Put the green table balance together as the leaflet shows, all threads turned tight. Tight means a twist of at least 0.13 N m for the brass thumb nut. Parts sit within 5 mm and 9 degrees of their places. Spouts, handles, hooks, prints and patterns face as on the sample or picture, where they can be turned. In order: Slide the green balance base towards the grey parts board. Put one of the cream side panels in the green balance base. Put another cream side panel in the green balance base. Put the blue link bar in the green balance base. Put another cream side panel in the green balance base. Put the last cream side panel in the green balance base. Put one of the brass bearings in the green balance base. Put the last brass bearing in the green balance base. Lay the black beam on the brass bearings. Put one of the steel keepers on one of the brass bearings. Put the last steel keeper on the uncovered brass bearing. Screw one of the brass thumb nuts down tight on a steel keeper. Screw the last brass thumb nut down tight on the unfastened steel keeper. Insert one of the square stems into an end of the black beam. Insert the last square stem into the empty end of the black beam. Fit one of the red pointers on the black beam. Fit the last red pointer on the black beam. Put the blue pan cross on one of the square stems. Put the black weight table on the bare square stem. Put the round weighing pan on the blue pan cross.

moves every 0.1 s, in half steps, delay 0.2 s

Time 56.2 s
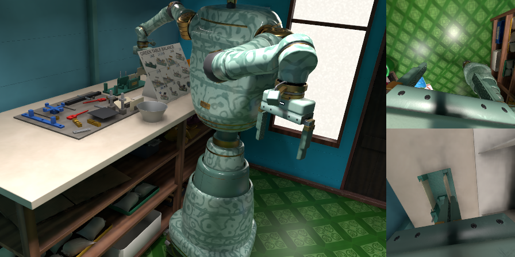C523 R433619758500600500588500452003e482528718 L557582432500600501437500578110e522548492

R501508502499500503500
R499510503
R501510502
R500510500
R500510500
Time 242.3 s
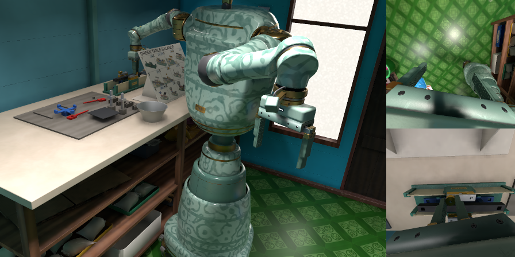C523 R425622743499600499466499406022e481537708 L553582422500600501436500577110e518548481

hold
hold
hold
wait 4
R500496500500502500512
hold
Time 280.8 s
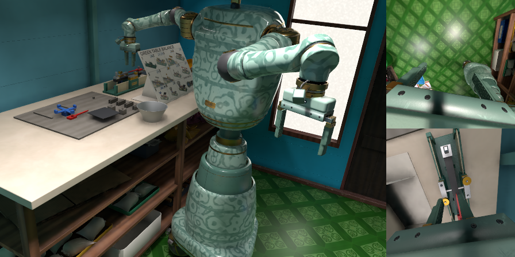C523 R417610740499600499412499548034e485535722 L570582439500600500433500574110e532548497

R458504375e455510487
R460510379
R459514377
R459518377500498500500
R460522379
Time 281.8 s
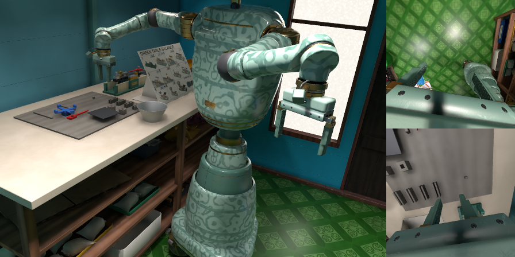C523 R395617673500600500412500547042e456539709 L570582439500600501433500574110e532548497

R460522379500498500500
R461522381e431512407
R460522379
R460520379
R463526382
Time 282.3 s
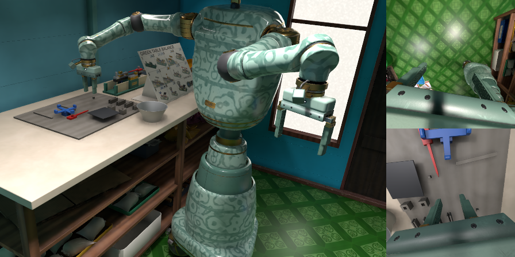C523 R385623641501600500411501546042e437543688 L570582439500600501433500574110e532548497

R463528386
R467534402
R476536424
R484532452499498503500
R491526473
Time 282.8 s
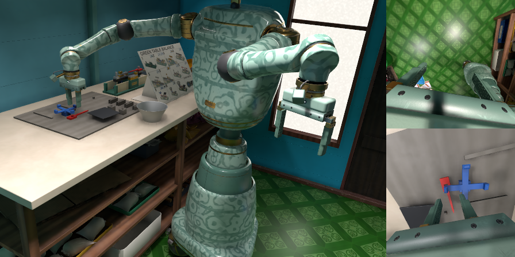C523 R376631612501600500411501546042e426549658 L570582439501600501433500574110e532548497

R495514491
hold
hold
R501500502
hold
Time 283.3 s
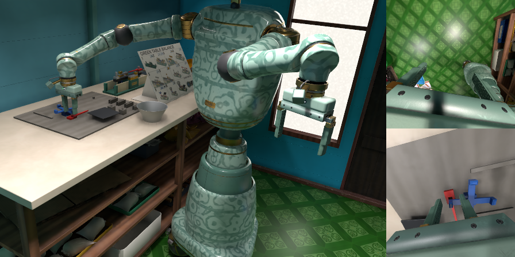C523 R374635607500600500411500546042e426554649 L570582439500600501433500574110e532548497

R501504502
R505510504497500499500
R505518506
R505528506
R506536508498500496500
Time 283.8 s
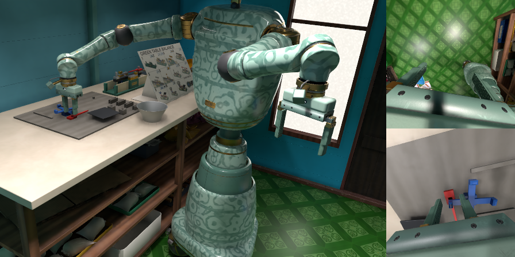C523 R374636607500600499411500546042e426554649 L570582439500600501433500574110e532548497

R506540508500498496460
R503540510499498494460
R505538506498500492472
hold
R505528506500500496500
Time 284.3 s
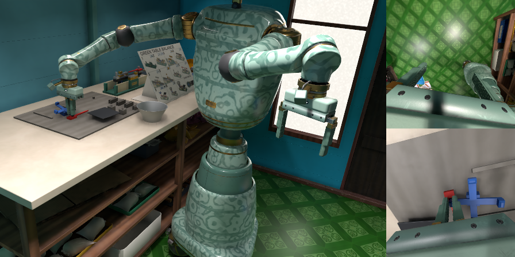C523 R374638607499600498411499545010e426555649 L571582439500600501433500574110e533548497

hold
hold
hold
R496504502500500500500
hold
R497504499
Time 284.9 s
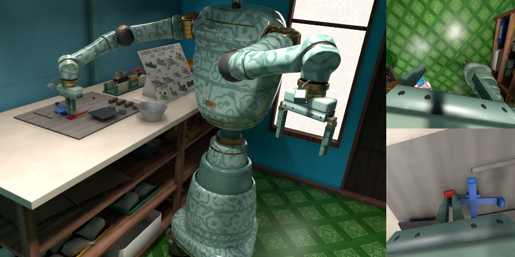C523 R374638607499600498411500546010e426555649 L571582439500600501433500574110e532548497

R503506501
hold
R500500500500500500500
hold
hold
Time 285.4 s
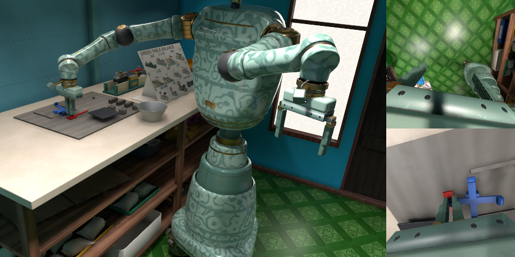C523 R373637607498600498411499546009e426555650 L571582439500600501433500574110e532547497

hold
R503506501499500498533
R505518502500498496500
R510528506498498492500
R509522504
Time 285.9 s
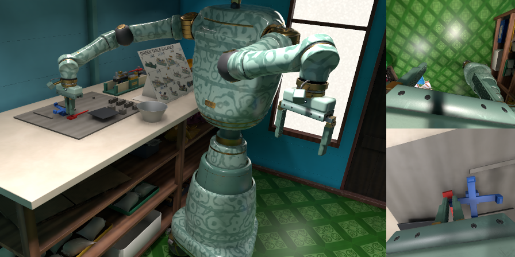C523 R373637607497600499411498546010e426555650 L570582439500600501433500574110e532547497

R509520504
hold
R509518504
R509514504
R509508504
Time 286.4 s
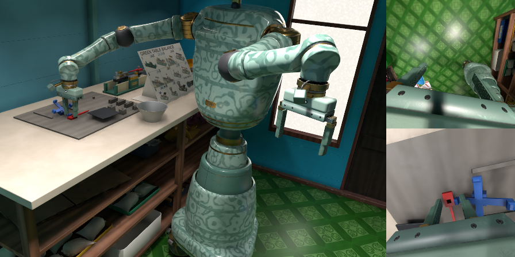C523 R374639607498600498411499545043e426556649 L571582439500600501433500574110e532548497

R507502505
R506494503
R504492503500500496500
R504492503503500496500
R505498502
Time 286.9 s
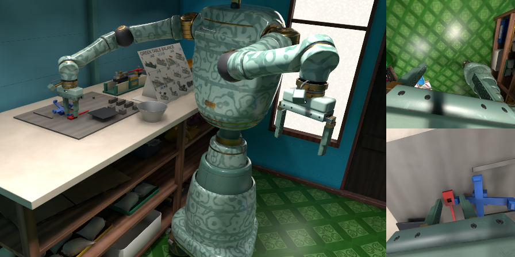C523 R374639607500600498411500545042e426555650 L570582439500600501433500574110e532548497

R504502500501498497500
hold
R500500500502500499500
R500500500
hold
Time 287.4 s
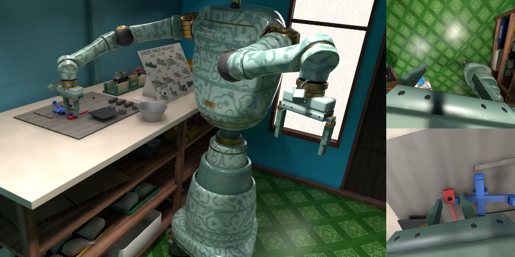C523 R375638608502600500410502544042e426555649 L570582439500600501433500574110e532547497

hold
R501498502
R501496502
R501492502
R500486500
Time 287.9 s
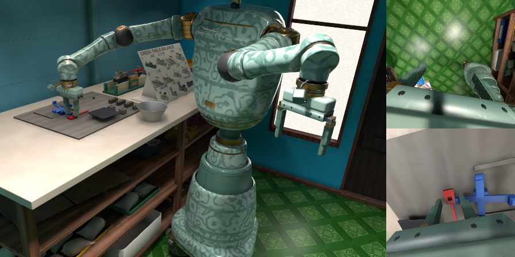C523 R375638608502600500411502545042e426555649 L570582439500600501433500574110e532548497

R500482500
R503480501
R503478501
R500476500
R501482502
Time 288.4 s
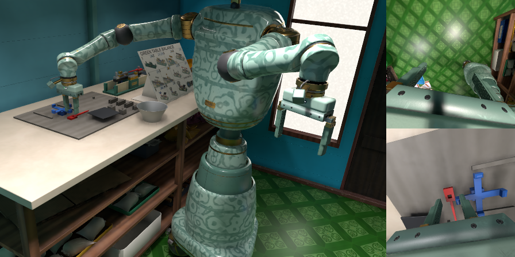C523 R375635608502600500410502545042e426553650 L570582439500600501433500574110e532548497

R503490505
R508496516498500501500
R516498526
R521498536499502503500
R522498538499502503482
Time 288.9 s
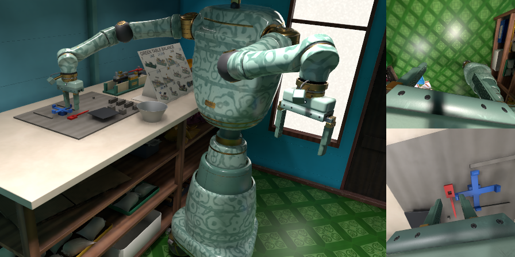C523 R376631609502600500410502544042e426551654 L570582439500600501433500574110e532548497

R518500531
R514500522
hold
R502498504
hold
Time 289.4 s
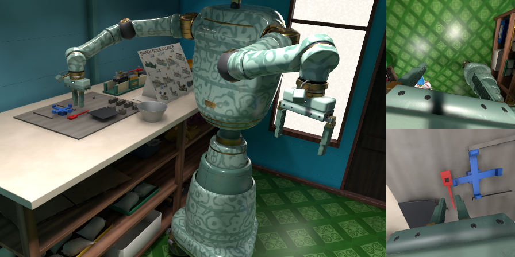C523 R380631617500600499411501545024e428549665 L570582439500600501433500574110e532548497

hold
hold
R501500502
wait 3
R500504500
R500512500
R500524500
R500534500498500501500
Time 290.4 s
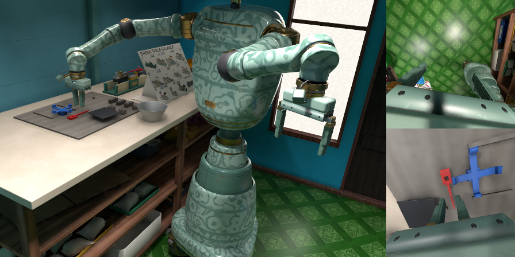C523 R381631618500600499411501545024e428549665 L570582439500600501433500574110e532548497

R501536502
R501532502
R502524499
R502516499
R500506500
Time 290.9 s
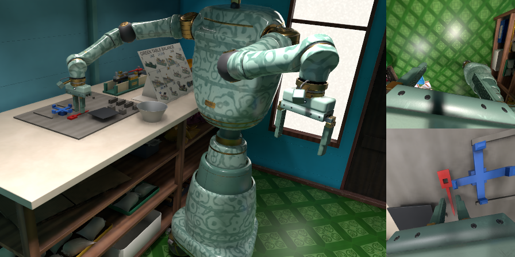C523 R380639618500600499411501545024e428553663 L570582439500600501433500574110e532548497

hold
hold
R500498500500500500476
hold
hold
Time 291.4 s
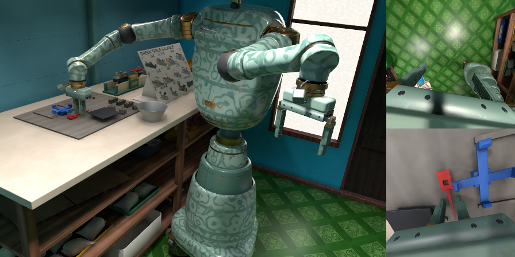C523 R380641617500600498411501545024e428554662 L570582439500600501433500574110e532548497

hold
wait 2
R504494500
R506488499
R507474496
R507462496
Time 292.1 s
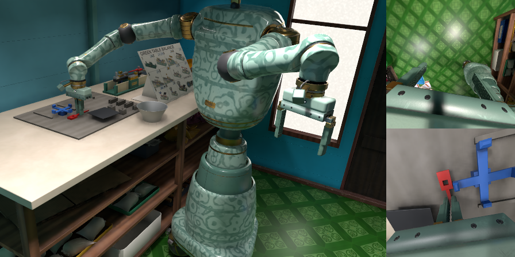C523 R381641617500600499411501545006e428554662 L570582439500600501433500574110e532548497

R509452495
R507448501
R508452516
R510460537
R514468567499502498500
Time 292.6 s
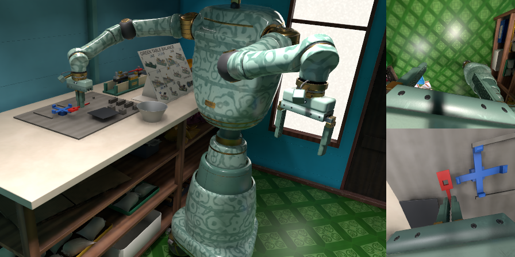C523 R382632617500600499411501545006e428549667 L570582439500600501433500574110e532548497

R520474591
R523476610
R526476619
R526476624
R527476621502500499500
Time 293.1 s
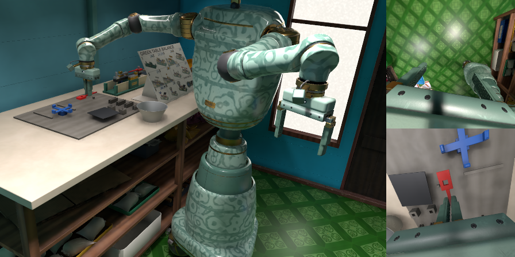C523 R387623638500600498411501546006e435544684 L570582439500600501433500574110e532548497

R527476621502502499500
R528476623
R528478623e567490560
R527478621e564494550
R527476621502502499500e563494544
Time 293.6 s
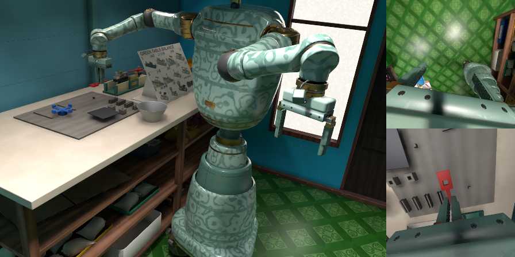C523 R394617670500600499412501547006e451539704 L570582439500600501433500574110e532548497

R527476621
R527480621
R528482623
R525484618
R525490613502502499500e532498513
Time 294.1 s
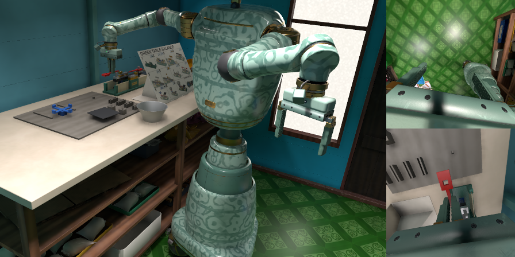C523 R400612699500600499412501547006e467537715 L570582439500600501433500574110e533548497

R521498597
R516506575
R511510546
R505510522
R502504508
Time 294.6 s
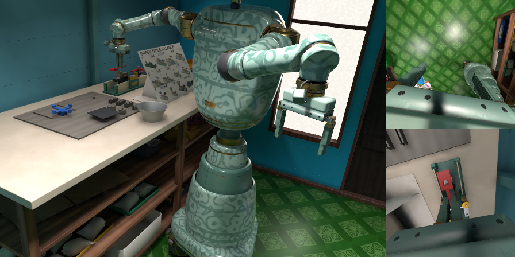C523 R406611726500600499412501548006e474536718 L570582439500600501433500574110e532548497

hold
hold
R502500499
R504504498498498501500
R504506498496498502500
R502508499
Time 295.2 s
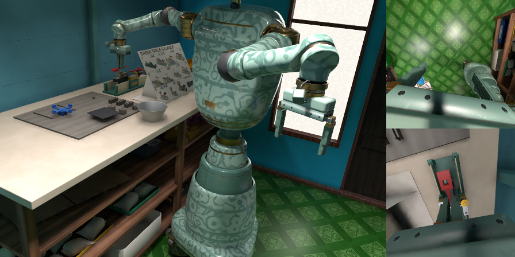C523 R406613729500600500412500548006e474536718 L570582439500600501433500574110e532548497

R502510499
R502510499
R500510500499498503500
R500510500
R501510502500500500500
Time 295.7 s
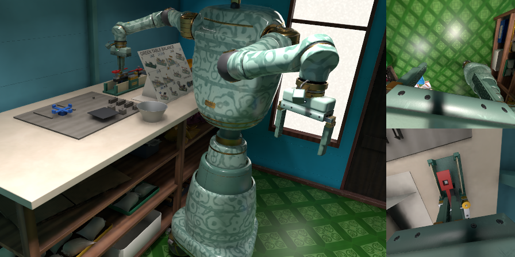C523 R407615728499600499412500547006e475537719 L570582439500600501433500574110e532548497

R500510500
R500510500
R502510499
R502510499
R500510500
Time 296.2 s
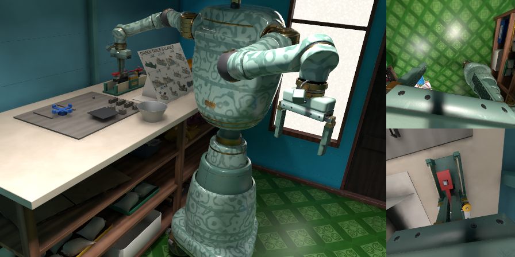C523 R407618729499600498412500547006e474538718 L570582439500600501433500574110e532548497

R500510500
R500510500
R501510502500500500510
R503508501
hold
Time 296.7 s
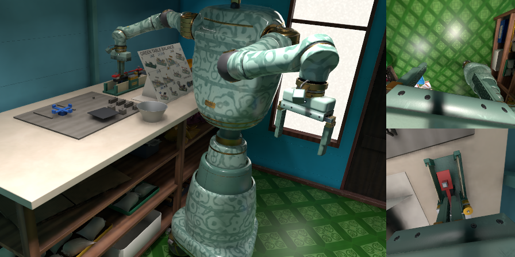C523 R406621728499600498412500547006e473539718 L570582439500600501433500574110e532548497

R500500500
hold
hold
R500494500
R500486500
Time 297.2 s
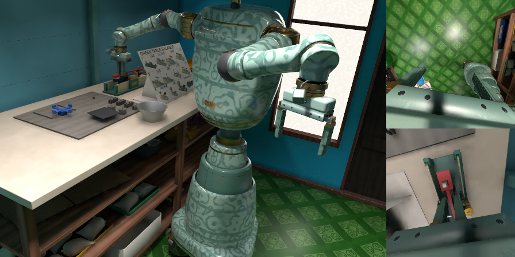C523 R407622728499600498412500547016e473539718 L570582439500600501433500574110e532548497

R502478499
R501472497e511494503
R495466487e508494503
R490462472
R480466448
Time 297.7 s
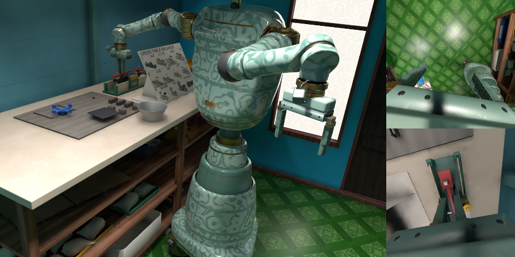C523 R407618728499600499412500547016e474538718 L570582439500600501433500574110e532548497

R470474425
R460490406
R455504392500498500516
R455514388e445512472
R455518388e442516467
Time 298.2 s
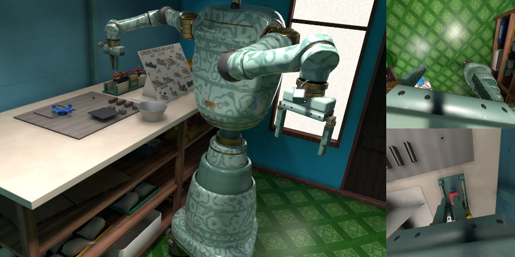C523 R399611710499600499412500547016e470536717 L570582439500600501433500574110e532548497

R455520388500500500500e437516461
R455522388
R455522388
R455520388501498502500
R454520389
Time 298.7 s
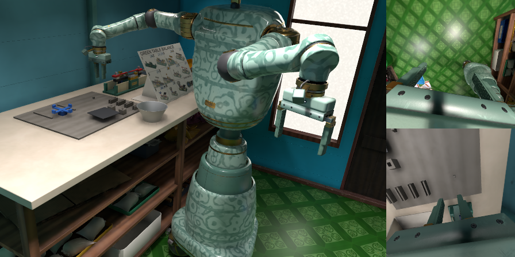C523 R389616684500600499411500546032e454539707 L570582439500600501433500574110e532548497

R455520388
R456520390
R456520390
R456522390
R456520390e454518389
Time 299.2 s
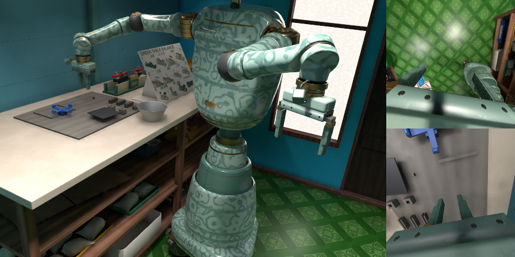C523 R377621654500600500411500545032e437543688 L570582439500600501433500574110e532548497

R461518399501498502500
R465512415501498502500
R476510440
R485506463
R493502483
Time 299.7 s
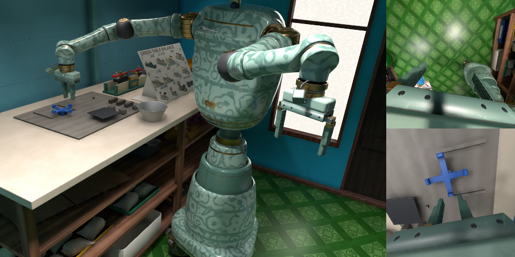C523 R366627627500600500411500545032e426549660 L570582439501600501433500574110e532548497

R498500496
hold
hold
hold
R501506502
R499514503497498499500
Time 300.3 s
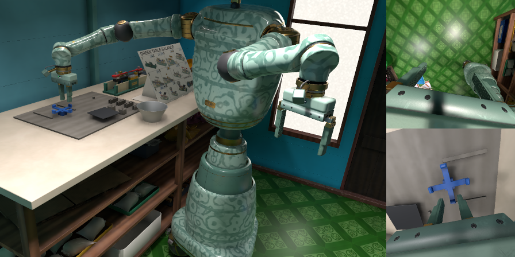C523 R364627622500600500411500545032e426550653 L570582439500600501433500574110e532548497

R499524503
R497532504497498499500
R499536503
R502534499
R500526500
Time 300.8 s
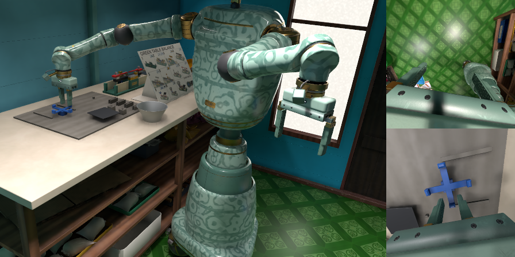C523 R364633623501600498410501544032e426554651 L570582439500600501433500574110e532548497

R500516500
R500506500
hold
hold
R501500502500500500468
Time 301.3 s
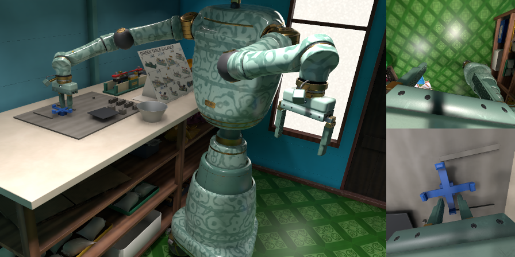C523 R364638622501600498410501544032e427558647 L570582439500600501433500574110e532548497

hold
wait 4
R500492500
R500486500
R500478500
R502474504
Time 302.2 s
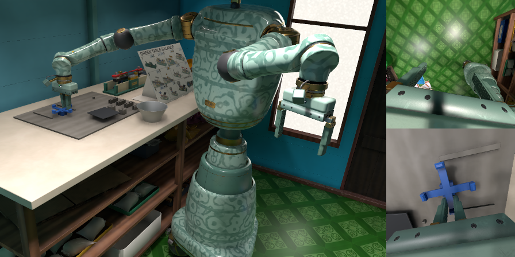C523 R364638622501600498410501544015e427558647 L570582439500600501433500574110e532548497

R507470517
R516472535
R525470561498502501500
R534470584
R540468599499502498500
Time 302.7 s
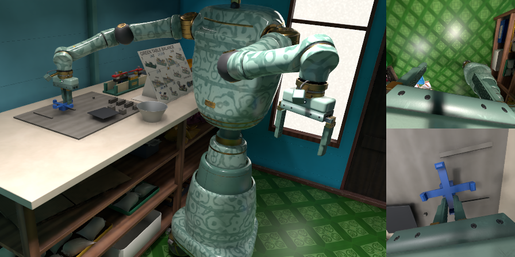C523 R365633625501600499410501544015e426553656 L570582439500600501433500574110e532548497

R544468606
R546466609
R546466614500502500500
R546466614
R546466614500502500500
